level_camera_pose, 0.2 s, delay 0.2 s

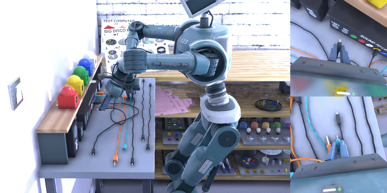R -87 762 1825, 3 86 51, 100 -1 -5, 12. L -200 695 1534, -50 86 -12, -24 0 97, 12. Base. Camera 780, -1 39 92, 100 1 0
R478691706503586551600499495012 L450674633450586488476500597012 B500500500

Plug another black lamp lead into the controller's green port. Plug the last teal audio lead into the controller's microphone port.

R478691706503586551600500495000 L447681642448586498496500600000
